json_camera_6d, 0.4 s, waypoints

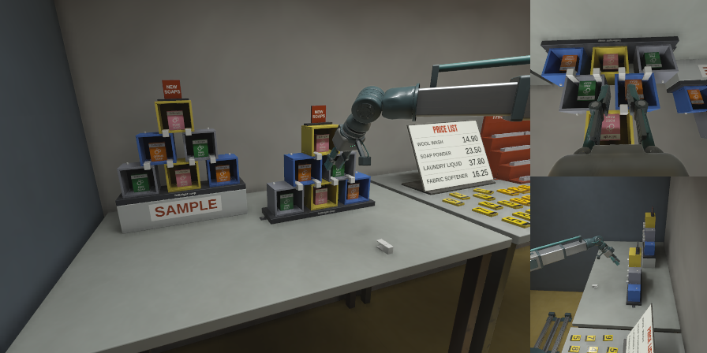R 219 -40 798, -16 61 78, -95 12 -29, 27. Base. Camera 400, -4 -96 -27
{"arm": {"position": [0.219, -0.040, 0.798], "rotation": [0.269, 0.786, -0.557, -0.949, 0.119, -0.291], "gripper": 0.027}, "base": [0.000, 0.000, 0.000]}

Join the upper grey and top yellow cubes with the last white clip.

{"arm": {"position": [0.301, 0.087, 0.698], "rotation": [0.297, 0.785, -0.544, -0.937, 0.129, -0.326], "gripper": 0.033}, "base": [0.000, 0.000, 0.000]}
